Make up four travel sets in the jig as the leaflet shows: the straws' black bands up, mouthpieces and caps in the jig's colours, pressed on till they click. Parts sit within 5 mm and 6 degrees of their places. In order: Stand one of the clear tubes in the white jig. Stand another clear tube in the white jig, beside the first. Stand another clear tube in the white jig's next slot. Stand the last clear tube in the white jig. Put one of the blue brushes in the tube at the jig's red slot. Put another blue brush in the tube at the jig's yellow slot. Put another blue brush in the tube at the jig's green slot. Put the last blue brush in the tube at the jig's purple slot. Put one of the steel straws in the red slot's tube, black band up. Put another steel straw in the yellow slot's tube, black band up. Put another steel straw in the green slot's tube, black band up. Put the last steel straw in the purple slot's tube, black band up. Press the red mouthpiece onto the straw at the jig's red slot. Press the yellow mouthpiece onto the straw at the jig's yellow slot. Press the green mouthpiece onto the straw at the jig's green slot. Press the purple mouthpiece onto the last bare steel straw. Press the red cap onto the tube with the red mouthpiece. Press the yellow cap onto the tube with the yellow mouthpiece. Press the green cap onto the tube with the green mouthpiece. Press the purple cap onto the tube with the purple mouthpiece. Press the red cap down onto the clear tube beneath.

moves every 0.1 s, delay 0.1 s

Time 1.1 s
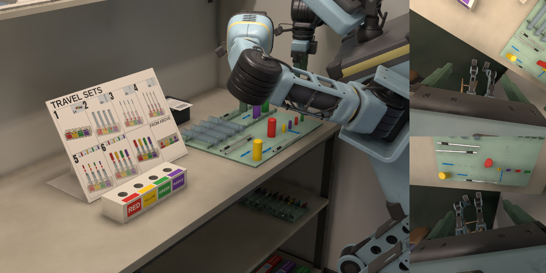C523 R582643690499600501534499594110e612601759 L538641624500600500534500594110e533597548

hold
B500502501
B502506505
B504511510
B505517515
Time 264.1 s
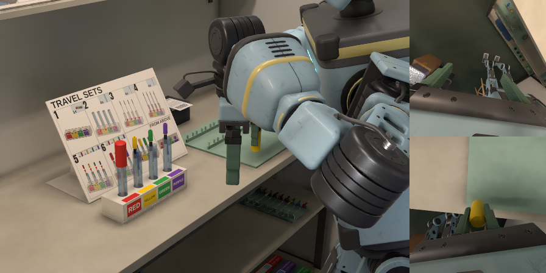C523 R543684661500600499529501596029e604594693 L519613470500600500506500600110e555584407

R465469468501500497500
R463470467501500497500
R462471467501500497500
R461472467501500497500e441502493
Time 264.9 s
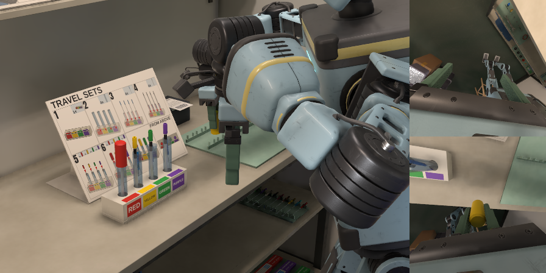C523 R509658632510599504529493596029e556596686 L519613470500600500506500600110e554585407

R458479467501500497500
R457479467501500498500
R456480467502500498500
R455482467501500498500e458490459
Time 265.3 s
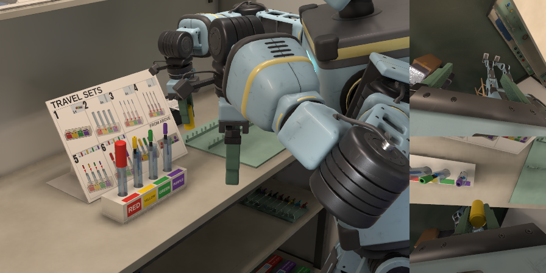C523 R490648617515599506529490595029e534594671 L519613470500600500506500600110e554585407

R455485467501499498500e462490456
R454487468e465492453
R454491469
R456495471
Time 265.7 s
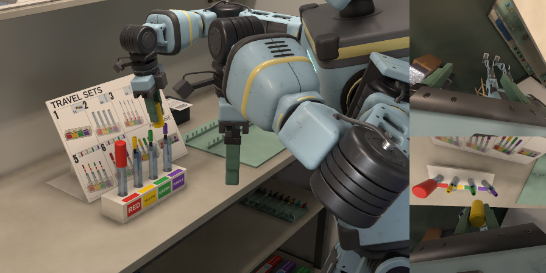C523 R470642603517598507528489595029e518590650 L519613470500600500506500600110e555584407

R467502479
R479507488
R490506495
hold
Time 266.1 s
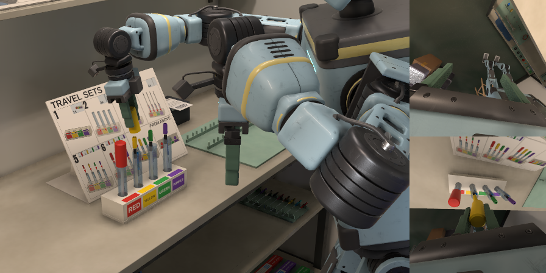C523 R459643596516598507528489595029e512591638 L519613470500600500506500600110e555584407

hold
hold
hold
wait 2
R500507500
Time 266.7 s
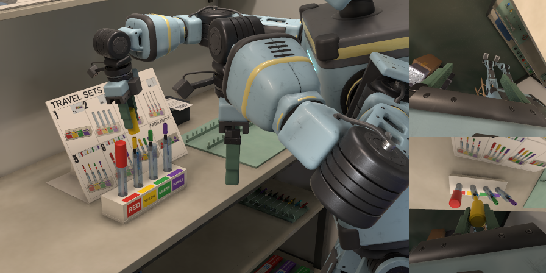C523 R459643596516598507528489595029e513591638 L519613470500600500506500600110e555584407

R500515500
R500521500
R501522499
R501520499
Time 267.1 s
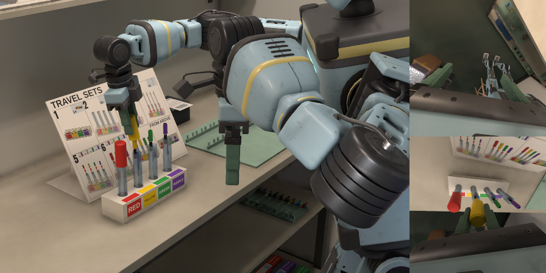C523 R459650596516598507528489595029e512596638 L519613470500600500506500600110e555584407

R500517500499500500500
R500511500e500503499
R500507500e500500499
R500504500
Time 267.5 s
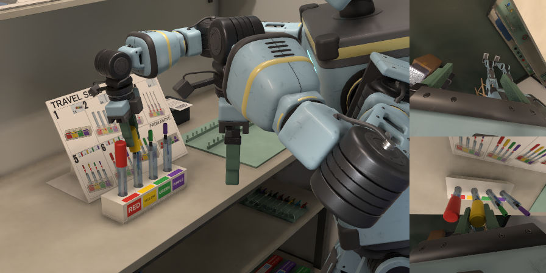C523 R459657596516598506528489596029e513597637 L519613470500600500506500600110e555584407

R501504500
R501501501
R502500501
R503500501
